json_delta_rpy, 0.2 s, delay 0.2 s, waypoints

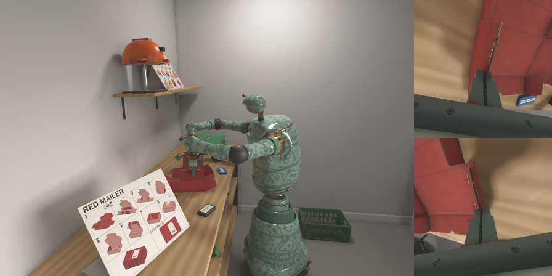R 561 -167 127, 0 34 -94, -1 -94 -34, 2. L 562 167 131, 1 -35 -94, -3 -93 35, 2. Base. Camera 562 1565 668, -6 -97 -23, -100 7 -3

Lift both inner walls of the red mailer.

{"right": {"position": {"x": -0.8, "y": -25.0, "z": -10.2}, "rotation": {"roll": 11.0, "pitch": -0.6, "yaw": 0.2}, "grip": 0.00}, "left": {"position": {"x": -0.2, "y": 26.4, "z": -12.9}, "rotation": {"roll": -10.3, "pitch": 0.3, "yaw": 0.7}, "grip": 0.00}, "base": {"forward": -0.5, "left": 0.9, "turn_left": 0.0}}
